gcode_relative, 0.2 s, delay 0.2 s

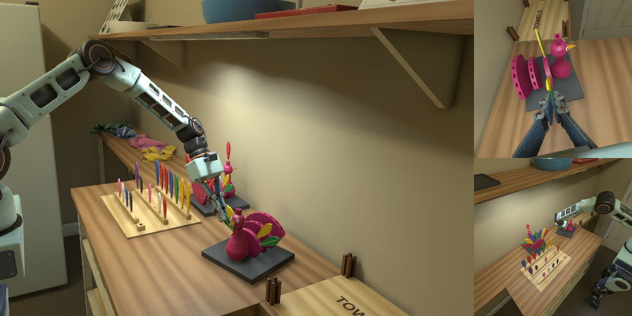R 622 79 958, 17 -53 -83, -95 -30 0, 3. Base. Camera 136 -848 1436, 48 84 -27, 87 -49 3

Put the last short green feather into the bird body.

G91 G1 X-0.7 Y1.3 Z1.3 A0.0 B0.0 C0.0 S0.0
